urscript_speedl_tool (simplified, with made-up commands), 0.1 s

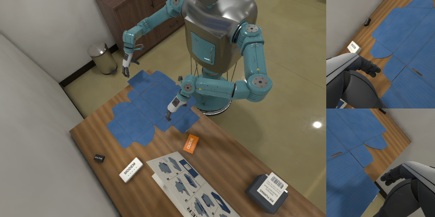R -336 878 784, 8 99 10, -63 13 -77, 96, tips 15 -12 123, 21 106 124, 4 106 125. L -43 853 429, 11 99 7, 82 -13 55, 96, tips 15 12 123, 21 -106 124, 4 -106 125. Base. Camera 960, -12 88 46, 99 14 0

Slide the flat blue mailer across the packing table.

right: speedl(in_tool([0.077, 0.147, 0.047, 0.13, 0.00, -0.07]), a=5)
right: rq_move(0)
right: set_thumb([0.000, 0.000, 0.000])
right: set_index([0.000, 0.000, 0.000])
right: set_middle([0.000, 0.000, 0.000])
left: speedl(in_tool([-0.151, -0.039, 0.156, -0.08, 0.05, 0.03]), a=5)
left: rq_move(0)
left: set_thumb([0.000, 0.000, 0.000])
left: set_index([0.000, 0.000, 0.000])
left: set_middle([0.000, 0.000, 0.000])
set_base([0.000, 0.000, 0.00])
